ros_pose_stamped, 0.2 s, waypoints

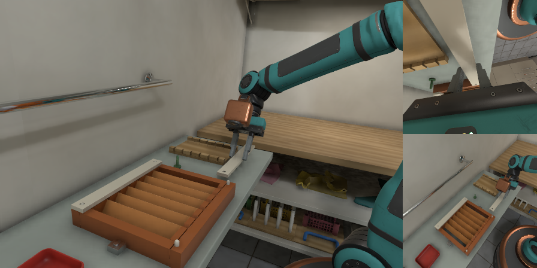R 441 28 48, -11 51 -85, -98 -20 1, 30. Camera 96 704 345, 56 -77 -30, -80 -60 6
pose: {position: {x: 0.4412, y: 0.0283, z: 0.0485}, orientation: {x: -0.744, y: 0.611, z: 0.212, w: 0.170}}
gripper: {position: 0.0297}

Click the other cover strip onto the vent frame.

pose: {position: {x: 0.4259, y: 0.0881, z: 0.0763}, orientation: {x: -0.742, y: 0.609, z: 0.219, w: 0.176}}
gripper: {position: 0.0000}
